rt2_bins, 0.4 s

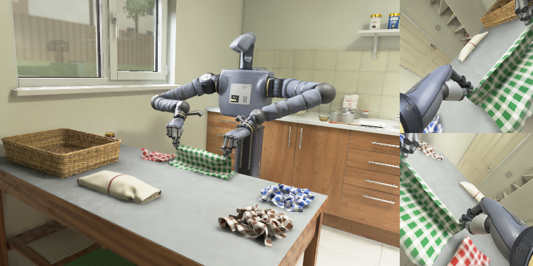R 528 -161 102, 25 7 -96, 93 25 26, 0, tips 15 43 124, 25 49 125, 7 49 127, -10 43 56, -22 42 51. L 561 121 103, 23 -13 -96, -85 46 -26, 0, tips 14 -45 124, 24 -48 125, 6 -51 125, -10 -43 56, -22 -42 51. Base. Camera 1751 604 463, -87 -45 -21, -47 88 4

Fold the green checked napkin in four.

0 103 131 104 130 117 125 255 128 128 128 128 128 128 128 128 128 128 128 128 128 128 128 104 131 104 123 118 131 255 128 128 128 128 128 128 128 128 128 128 128 128 128 128 128 128 128 128
